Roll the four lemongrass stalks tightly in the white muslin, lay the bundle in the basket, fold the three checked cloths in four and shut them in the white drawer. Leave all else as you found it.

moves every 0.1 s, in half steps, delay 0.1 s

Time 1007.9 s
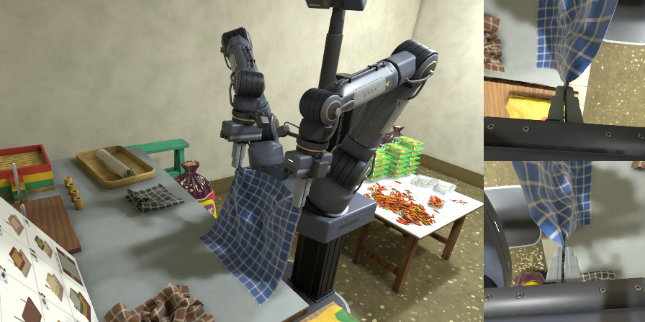C523 R501597471492599494421490440002e496520549 L539596421492600494580510560002e606518466

R481442552 L490442541
R481442552498500504500 L490444541498500502500
R481448552 L490448541498500504500
R481450556500500504500 L490448545
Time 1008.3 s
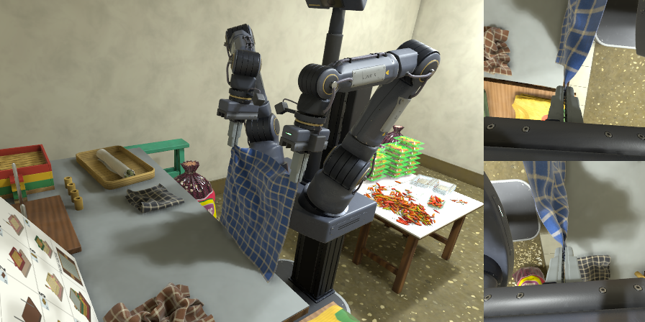C523 R497585482490599492421487440002e498518562 L536585429490599492579512560002e610518471

R480458560500500502500 L487458553
R480466566 L485468559
R477472572 L482472567
R479476572 L482474569
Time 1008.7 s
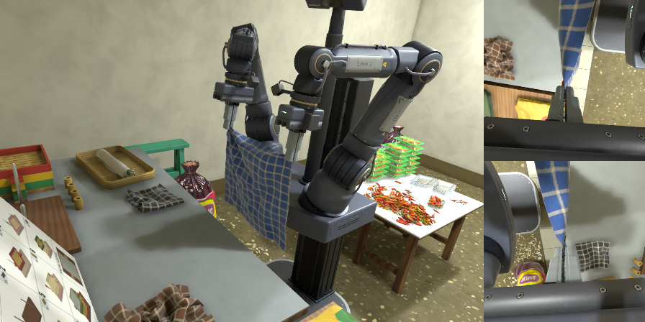C523 R493576494489599491421486440002e502517576 L533577440489599492579514560002e612518474

R482480569 L484478567
R482482565 L484482561
R485484551 L487486549
R491490533 L493490531
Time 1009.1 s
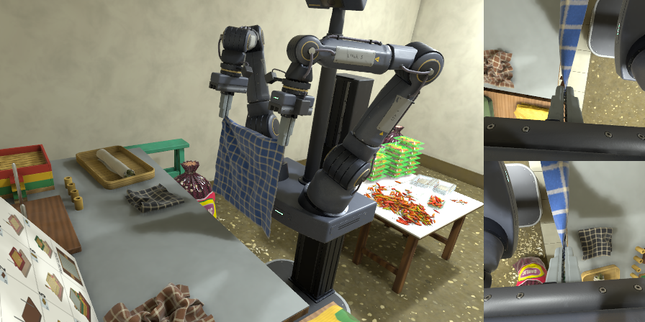C523 R488572508489599491421486440002e508518589 L530572453489599492579514560002e613518473

R497494516 L497494516
hold
hold
hold
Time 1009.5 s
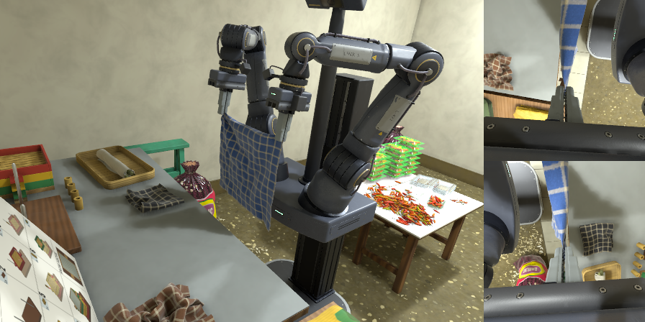C523 R487571511489599492421486440002e510519593 L529571456489599492579513560002e612518472

L502500500
R502500500
R502500498 L502500498
L502500498
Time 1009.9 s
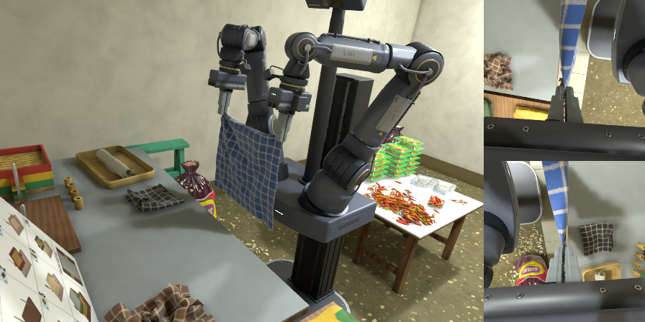C523 R487571511489599492421486440002e510519592 L529571456489599492579513560002e612518472

hold
hold
hold
hold
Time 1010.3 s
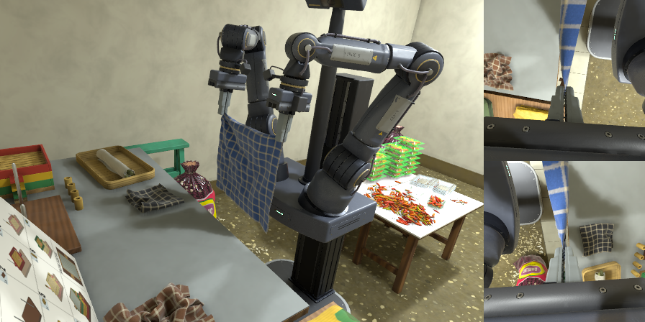C523 R488572511489599492421486440002e510519592 L529571456489599492579513560002e612518472

hold
hold
hold
hold
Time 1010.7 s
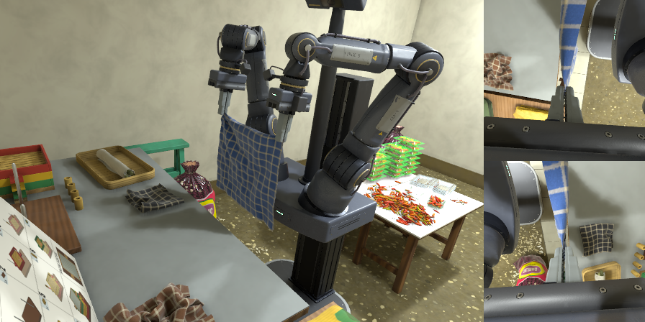C523 R488571511489599492421486440002e510519592 L529571456489599492579513560002e613518472

hold
hold
hold
hold
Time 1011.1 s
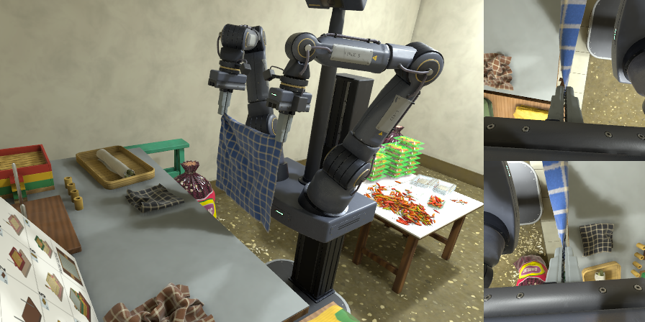C523 R488571511489599492421486440002e510519592 L529571456489599492579513560002e612518472

hold
hold
hold
hold
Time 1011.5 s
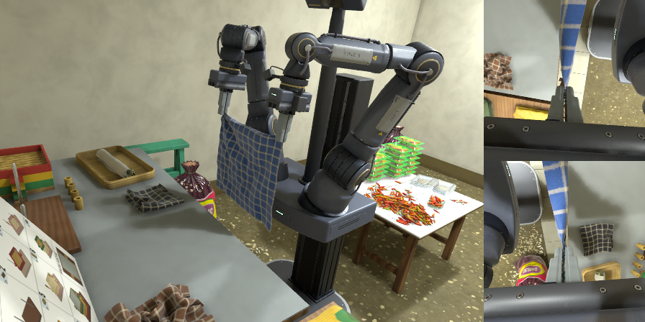C523 R488571511489599492421486440002e510519592 L529571456489599492579513560002e612518472

hold
R500516502 L502516502
R500536502 L502534502
R502554500 L502554500
R502566500 L502566500
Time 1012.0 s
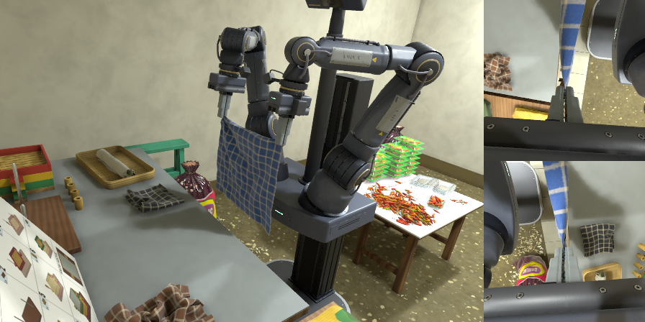C523 R487575511489599492421486440002e510519592 L529575456489599492579513560002e613518472

R500572500 L502574500
R500574502 L500574500
R500572500 L500572500
R498572500 L498572498
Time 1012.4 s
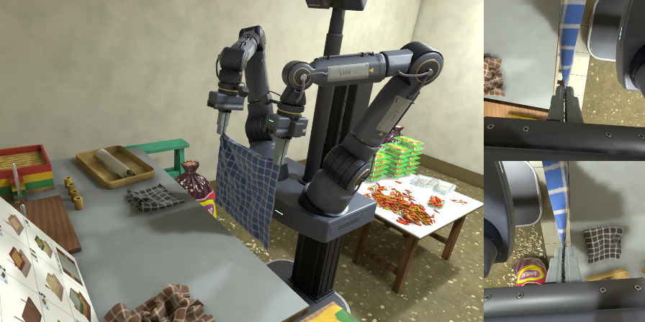C523 R487590511489599492421486440002e509518591 L529590456489599492579513560002e612518471

R494572495 L494572495
R489570491500500498500 L489570491500500498500
R483568486502500496500 L483568486502500498500
R477566484502500496500 L479566484502500496500
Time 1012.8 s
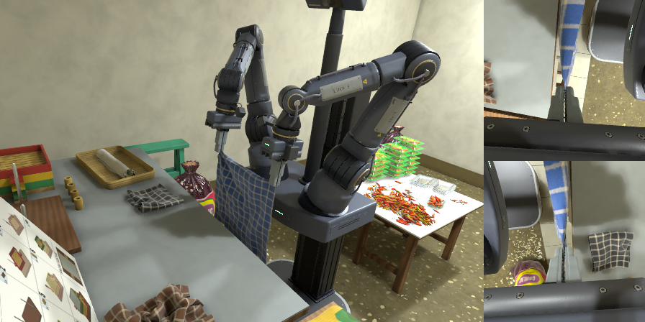C523 R486605510490599492421487440002e506518586 L528605455490599492579513560002e606518465

R476564482502500496500 L476564482502500496500
R472558479502500496500 L472558479502500496500e440518432
R466550475 L464550475502500498500
R459542470 L459542468
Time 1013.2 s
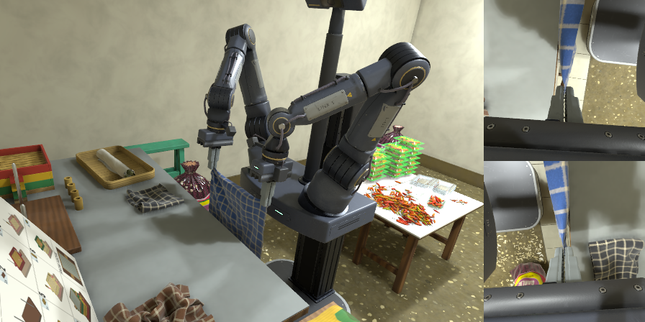C523 R481619506493600494420491440002e497518574 L522618451493600494579509560002e594520453

R453534466500500500500 L453534466500500500500
R449528461 L449528463
R448524459500500498500 L445524461500500498500
R445522461 L446522459
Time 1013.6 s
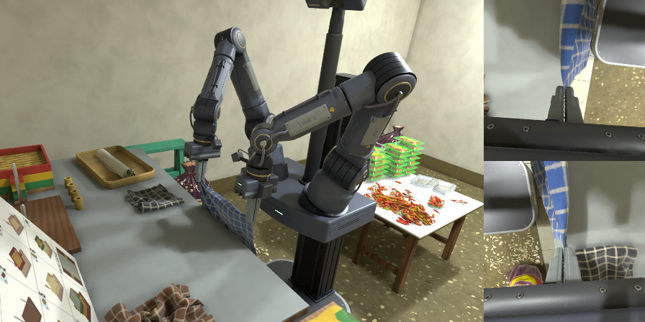C523 R471627498494600495420492440002e488522563 L513627444494600495579508560002e582526441

R443520461 L446520459
R444516459500498504500 L446516459498502504500
R444512457498498504500 L444512459
R442510456498500504500 L442512456498500504500
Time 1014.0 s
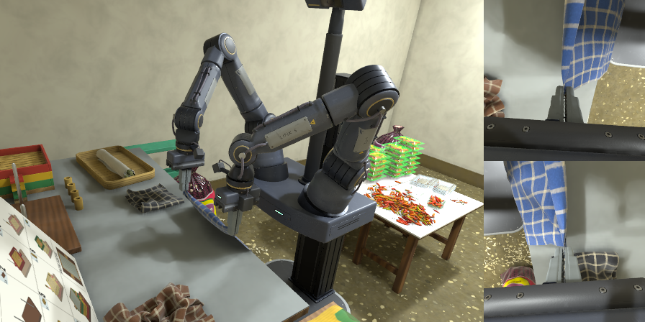C523 R459631490494600495421493440002e481527554 L501631435494600496580507560002e572532434

R442510456498502504500 L442510456
R444510457498500504500 L442508456496500504500
R442508456493500507500 L442508456493500507500
R440506456491500511500 L440506456491500511500
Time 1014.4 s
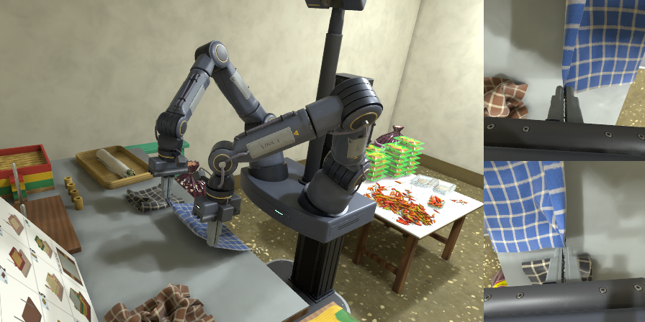C523 R447634480492600494421490440002e475533546 L488634425492600494579510560002e562539430

R440504454491500513500 L438504456491500513500
R440504454491500513500 L440504454491500513500
R440504454489500513500 L440504454491500513500
R438504456489500513500 L440504454489500513500
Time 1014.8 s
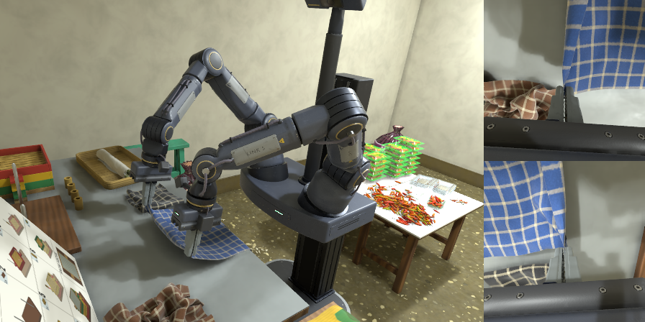C523 R434635470484598488422480441002e471538540 L475635415485598488578519559002e555544428

R442506456489500515500 L442504458488500517500e473530489
R446506459486500517500 L443504461486500519500
R459504468489500515500 L457504468489500515500
R472500481493500511500 L474502481493500509500
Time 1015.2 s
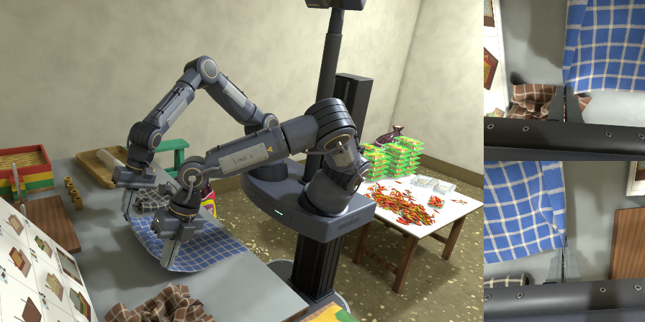C523 R422637461475595480424468443002e468544534 L463637406474595481575532557002e550550426

R487498489 L489500491
L498498498498500502500
hold
hold
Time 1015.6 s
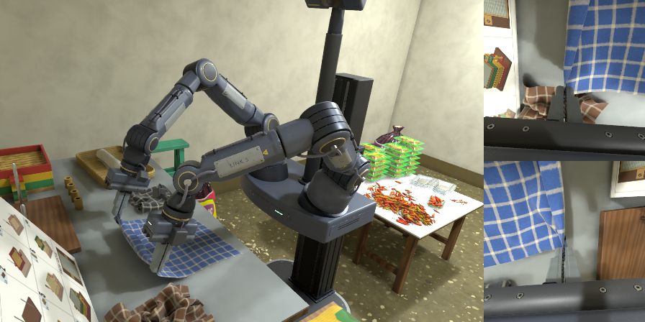C523 R418637458470593477426462444002e468545532 L459637403470593478574537556002e548551426

hold
hold
R509488509502500496500 L509488507502500498500
R519476516505500492500 L519476514505500494500
R528462523507500491500 L530462521509500489500
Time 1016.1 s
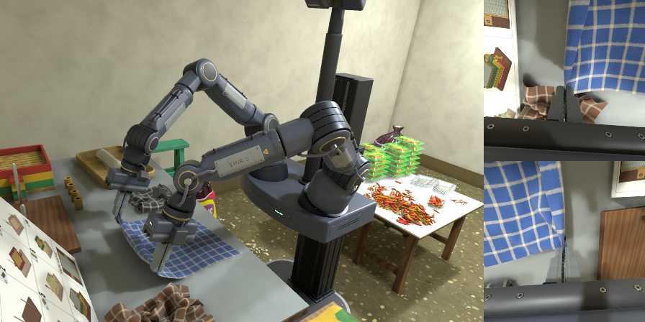C523 R418636458471593478426464444002e468545533 L460636404471593478574537556002e549550426

R538456528509500487500 L536456527511500487500
R543458532511500485500 L543458532511500485500
R549466537511500485500 L547466536511500485500
R553474539511500485500 L552474541512500483500
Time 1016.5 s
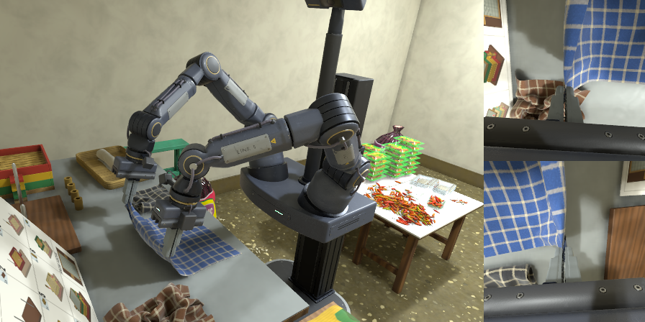C523 R425628464479597484423474442002e470540537 L467628409479596484577526558002e553546427

R552482541511500485500 L552482541511500485500
R552494541509500487500 L554492541509500487500
R553506539507500489500 L553504539507500489500
R551514539507500491500 L551514539507500491500
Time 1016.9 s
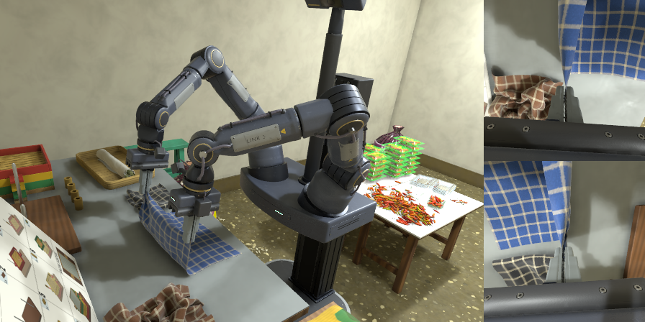C523 R436625472489599492421486440002e473536542 L477625417489599492579514560002e558541429

R549516537507500491500 L547518536507500493500
R537514530 L537514530505500494500
R524510520504500496500 L524508518504500496500
R511504511 L513504509502500496500
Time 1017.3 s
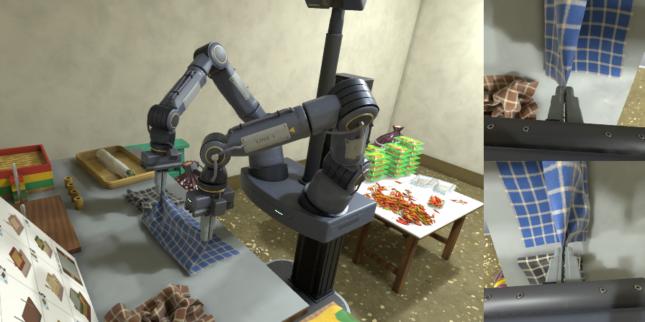C523 R445628479495600495420493440002e475533546 L487628424494600496580507560002e562538430

hold
hold
hold
hold
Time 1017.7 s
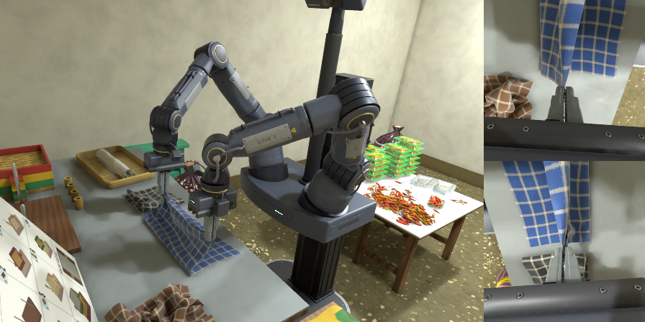C523 R447629480496600497420495440002e475533546 L488629425496600497580505560002e562538430

hold
L500498502
hold
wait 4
R504504504502498496500 L507504509502500496500
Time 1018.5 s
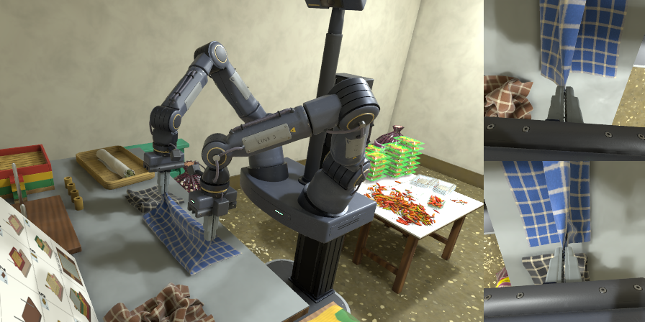C523 R447629480495600497420494440002e475533546 L488628425496600497580505560002e562538430

R505512509505496490500 L515510515507498493500
R507520513509496487500 L522520524509496489500e491516489
R509524515511496485500 L525524528511494485500
R511528515513494485500 L527528533514494483500
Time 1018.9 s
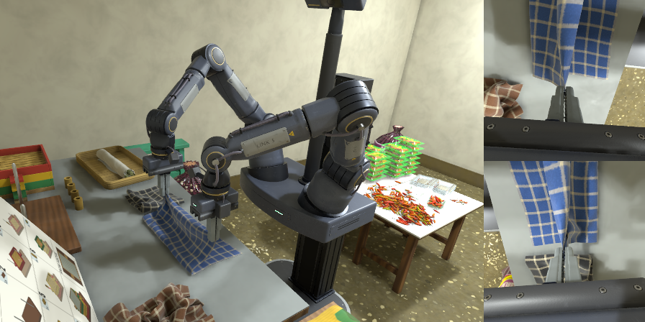C523 R447632482502600502422503438002e473535545 L491632429502600502579497562002e561539429

R509528515513494485500 L525528530514494483500
R511528515514494481500 L525530530516494481500
R509528515516494481500 L525528530516494481500
R506530517516494481500 L523528530516494481500
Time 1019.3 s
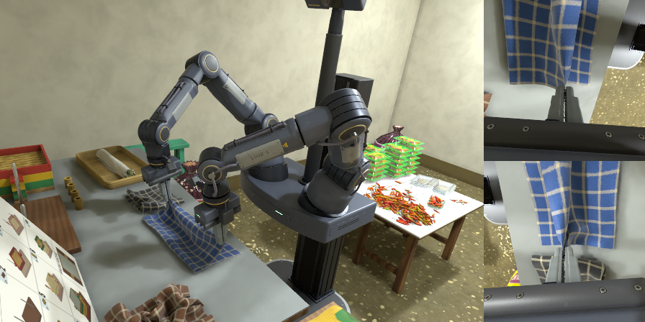C523 R449638485515598512426519436002e468541541 L496638435515598513574481564002e558543427

R508532517518494482500 L522530528518494482500
R509532515516496481500 L520532526518496482500
R509530511514496483500 L518530522514498483500
R507524511511498489500 L513524515509500489500
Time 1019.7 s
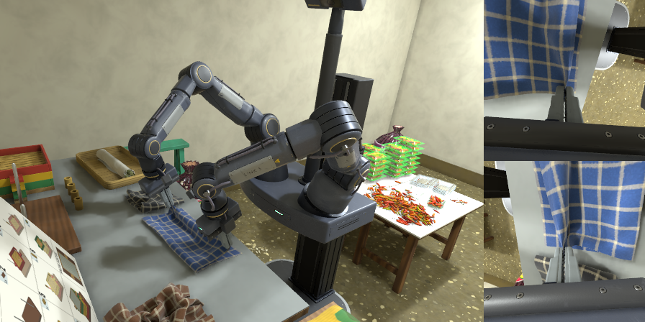C523 R451645487527593524432536436002e464549535 L500645440527593525568463563002e553550424

R505516509507500493500 L509514509507500493500
L506508505
hold
R502498500
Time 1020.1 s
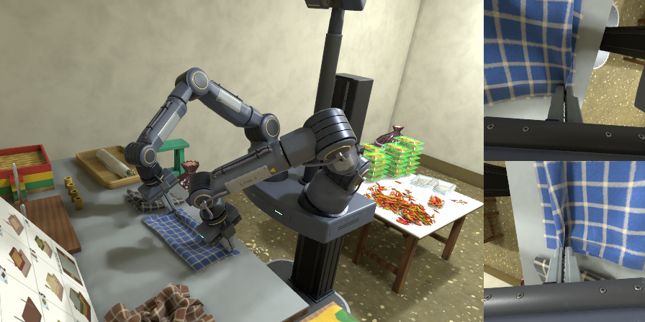C523 R451648489531591528434542438002e462553533 L502648442531591529566457562002e551553423

hold
R502498500500500500520 L502498500500500500520
hold
hold
hold
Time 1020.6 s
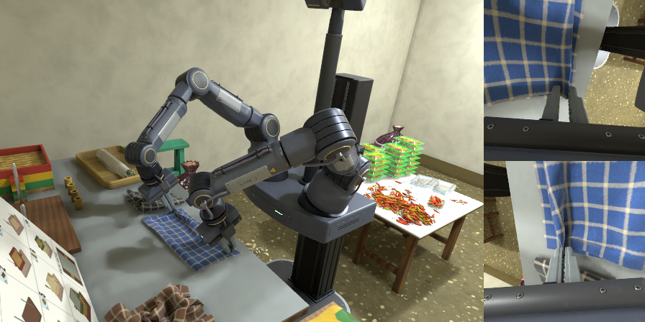C523 R451648488531591528434542438009e462553533 L502648442531591529566458562019e550554423

R500500502
hold
hold
hold
R500498498495500506500
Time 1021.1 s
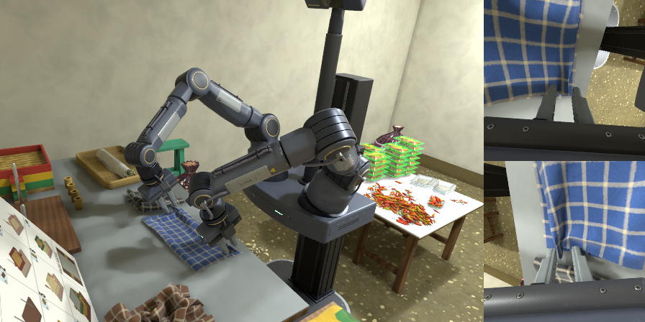C523 R451648489531591528434542438022e462554533 L502648442531591529566458562022e550554423

R499496494491500511500
R497494492486500517500 L502498502
R497496492482500520500
R495496489480500522500
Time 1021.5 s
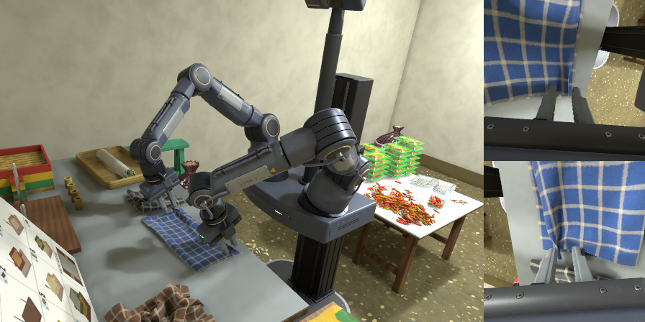C523 R450647487523595522431531435022e463550535 L502648442531591529566457562022e550554423

R495498488478500522500
R493502487478500522500
R495506488480500522500
R497510492482500520500
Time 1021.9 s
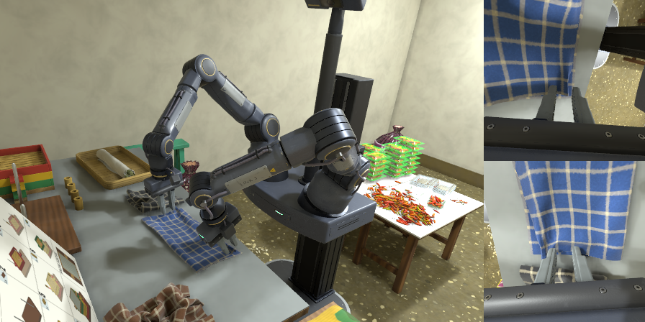C523 R449648484507600507427510432022e467543540 L502648442531591529566457562022e551554423

R501512494484500517500
R502510500489500511500
R502508500493500505500
hold
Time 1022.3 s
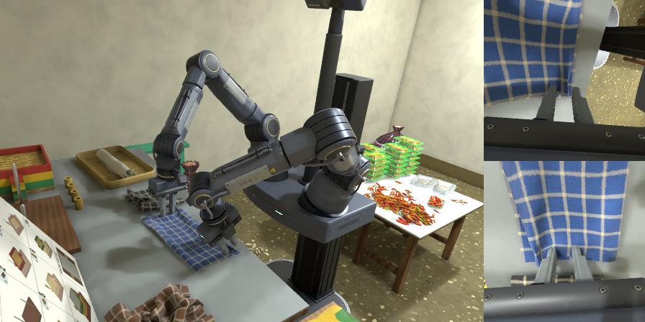C523 R449650483497600497427496432022e469540541 L502648442531591529566457562022e550554423

R502500502500500502500
hold
hold
hold
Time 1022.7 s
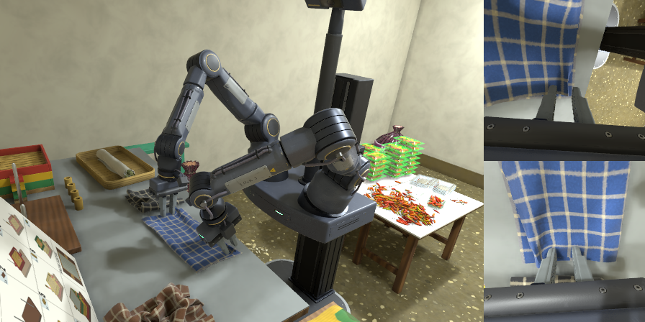C523 R449650483496600496427495432022e470539541 L502648442531591529566458562022e550554423

R502480500500504500514 L500478500495500506512
R506458499500508500500 L502458496491500509500
R512448495500516500500 L505448488489500511500
R515452489500524498500 L508452479489502513500
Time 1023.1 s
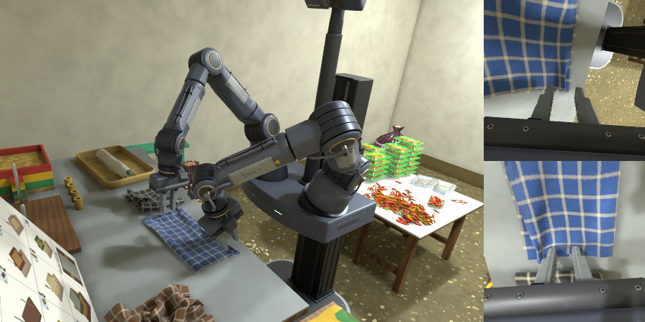C523 R450645483496600497425495435022e471538542 L502642441527593525568463563034e553550424

R518466484500530498500 L509460471491504511500
R520476480500534498500 L511468467491504511500
R522482478500534498500 L513474465493504509500
R522482478500536496500 L513474463493506509500
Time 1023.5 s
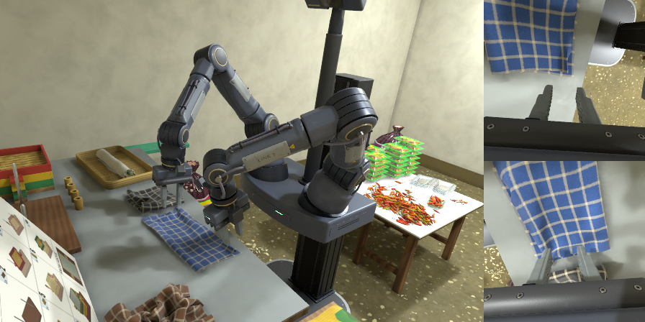C523 R453639480496600497414496450036e475534542 L503635436521596519572472564034e561543427

R524482476500536496500 L511474463491506509500
R524484476502536498500 L511474465491506509500
R522484478502534498500 L513474467491504509500
R522482478500534498500 L513474465491504509500
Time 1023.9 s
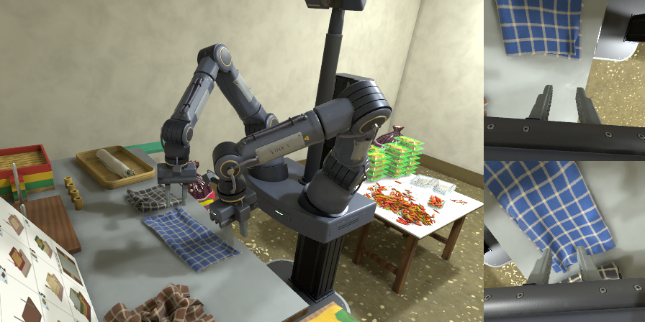C523 R458635474498600499403498477036e479533538 L506629427514598512576481562034e568539428

R522482478500536498500 L511476465491504509500
R524484476500536498500 L511478463493504509500
R529490471500534498500 L512480459493504509500
R534494463500534498500 L512484453493502507500
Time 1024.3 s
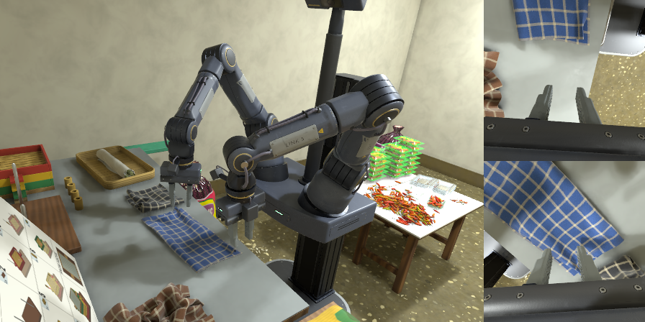C523 R463632469500600500400500503036e482533534 L508625419508600506579490561034e574535430

R536500459500534500500 L513490451495502506500
R538502453500536500500 L513494447495500506500e517506490
R542502454500534500500 L513496447495500508500e517508488
R542502454500534500500 L513494447493500507500
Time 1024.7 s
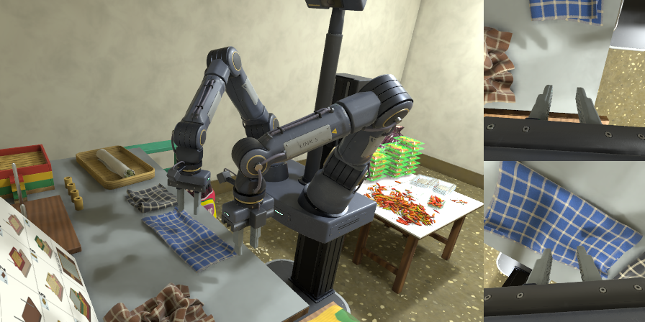C523 R470632459500600500404500527036e487534526 L511623408503600503580496560034e578535429

R543502452498536500500 L513494447493500505500
R540502454500536500500 L511494447495500506500
R540504454500536500500 L511496447495500508500
R540504454500534500500 L513494447493500507500
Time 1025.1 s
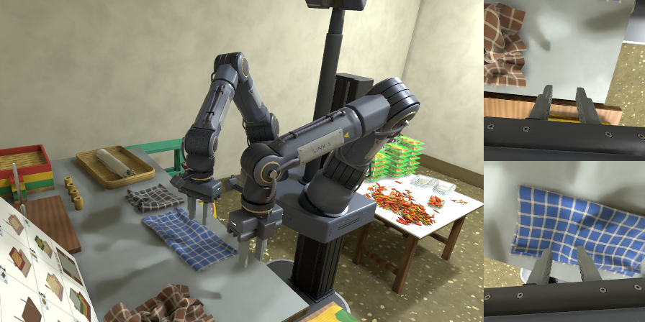C523 R479633449500600500414500551036e493536518 L513622396498600499580502560034e581536428

R538502455498532500500 L513492449493500505500
R536500459498530500500 L510494455495500506500
R529500469500524500500 L507496465
R520500480500516500500 L506496478498500504500
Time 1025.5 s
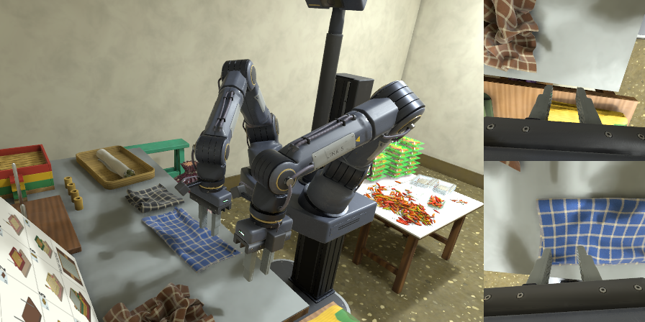C523 R487634440500600500428500569036e499540510 L516622386494600496580507560034e583537426

R509500493 L503496490
hold
hold
hold
hold
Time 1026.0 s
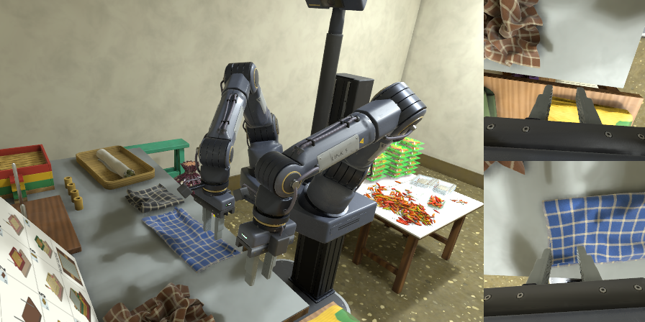C523 R489634438500600500431500573036e501542508 L516621383493600495580509560034e584538426

hold
R498498504500502500500 L500498504
hold
R500498504 L500498504
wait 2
R504506502500502500500
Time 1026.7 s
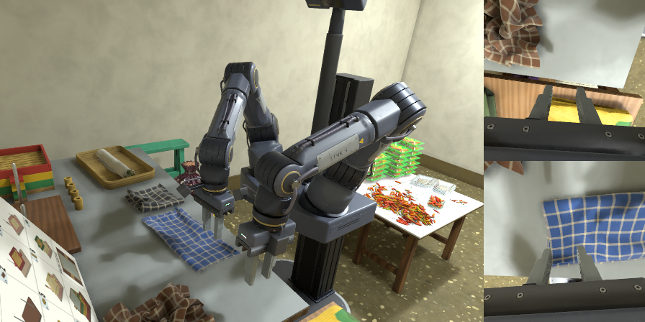C523 R489634438500600500432500573036e501541508 L516621384493600495580509560034e584538426

R508516501500504500500
R512528501500508502500
R514532499500510502500
R516536501502512500500
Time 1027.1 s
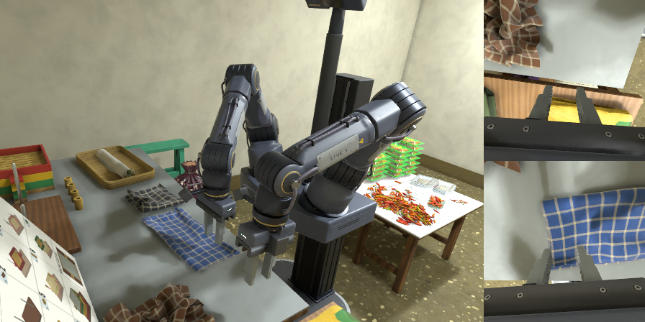C523 R490638438499600500435499576036e502542507 L516621384493600495580509560034e584538426

R514538501502510500500
R510538501500506500500
R506538503
R500528502
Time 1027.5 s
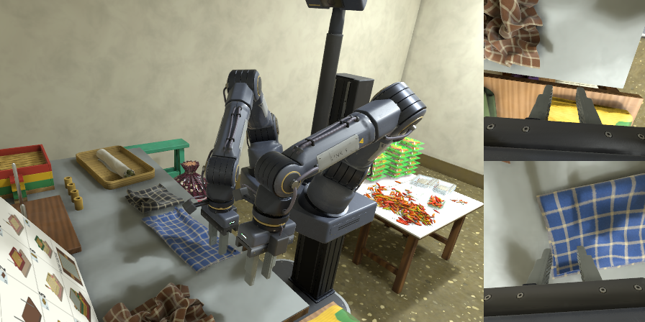C523 R493646437499600501439499580036e504546503 L516621384493600495580509560034e584538426

R500518502
hold
hold
hold
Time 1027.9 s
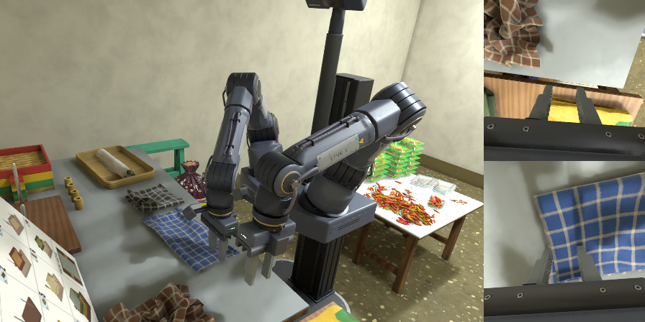C523 R493650437499600501439499580036e504548502 L516621384493600495580509560034e584538426

R500504502
R502510502
R502508502
hold
R500502502
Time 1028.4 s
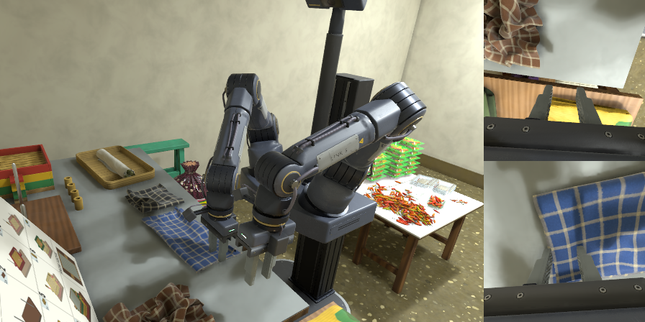C523 R493651437499600501439499580036e503548501 L516621384493600495580509560034e584538426

hold
R502502502500500500492
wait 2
R500502502500500500492
hold
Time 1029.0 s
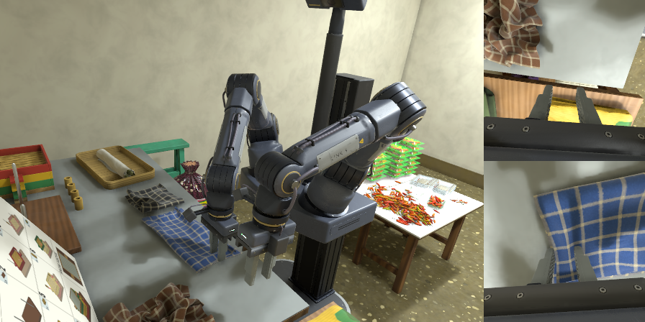C523 R493651437500600501439499580023e504548501 L516621384493600495580509560034e584538426

R500502504500500500492
hold
R500502502500500500493
hold
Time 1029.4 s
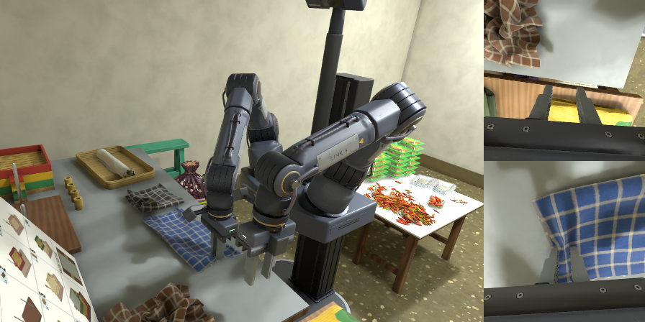C523 R493651437500600501439499580009e503548501 L516621384493600495580509560034e584538426

R502502502500500500497
hold
R502502502500500500497
hold
